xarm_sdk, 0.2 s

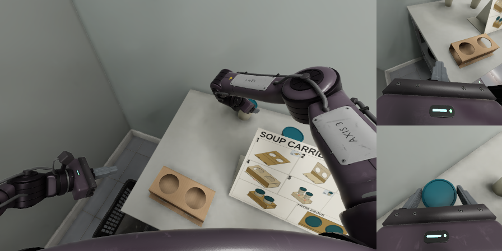R 673 -313 926, 38 -67 -64, -87 -50 1, 88. L 357 239 969, 45 -65 -62, -82 -57 0, 0. Base. Camera 130 -1 1512, 59 -3 -80, -4 -100 0
right.set_servo_cartesian([673.2, -313.0, 925.6, 179.5, -50.1, -59.5])
right.set_gripper_position(679)
left.set_servo_cartesian([356.6, 238.9, 968.8, -179.9, -51.9, -55.6])
left.set_gripper_position(0)
base.move(0.0, 0.0, 0.0)

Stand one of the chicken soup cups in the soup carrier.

right.set_servo_cartesian([672.7, -312.4, 925.9, 179.4, -50.1, -59.4])
right.set_gripper_position(667)
left.set_servo_cartesian([356.5, 239.0, 969.0, -179.9, -51.9, -55.6])
left.set_gripper_position(27)
base.move(-0.1, 0.1, 0.0)
